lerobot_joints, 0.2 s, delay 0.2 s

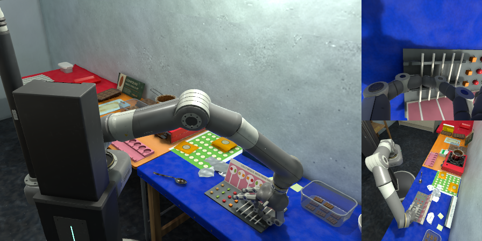R joints 95 62 15 70 -24 70 -155, 145 -623 21, 15 20 -97, 59 77 25, 0, tips 0 -11 158, 30 124 157, 0 9 160, -30 125 157. Torso joints 631. Base. Camera -798 -481 917, 87 17 -46, 18 -98 -1
{"j1.pos": 95.3, "j2.pos": 62.1, "j3.pos": 15.5, "j4.pos": 70.4, "j5.pos": -24.4, "j6.pos": 69.8, "j7.pos": -155.4, "grip.pos": 0, "thumb_x.pos": 0.0, "thumb_y.pos": -11.4, "thumb_z.pos": 158.1, "index_x.pos": 30.3, "index_y.pos": 124.5, "index_z.pos": 157.0, "middle_x.pos": 0.0, "middle_y.pos": 8.6, "middle_z.pos": 160.5, "ring_x.pos": -30.3, "ring_y.pos": 124.6, "ring_z.pos": 156.8, "t1.pos": 631.2, "forward.pos": 0.0, "left.pos": 0.0, "turn_left.pos": 0.0}

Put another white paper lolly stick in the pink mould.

{"j1.pos": 95.3, "j2.pos": 61.1, "j3.pos": 15.5, "j4.pos": 70.7, "j5.pos": -24.5, "j6.pos": 70.8, "j7.pos": -155.6, "grip.pos": 0, "thumb_x.pos": 0.0, "thumb_y.pos": -11.0, "thumb_z.pos": 157.0, "index_x.pos": 30.3, "index_y.pos": 115.7, "index_z.pos": 164.4, "middle_x.pos": 0.0, "middle_y.pos": 5.3, "middle_z.pos": 158.7, "ring_x.pos": -30.3, "ring_y.pos": 116.5, "ring_z.pos": 163.4, "t1.pos": 631.3, "forward.pos": 0.0, "left.pos": 0.0, "turn_left.pos": 0.0}
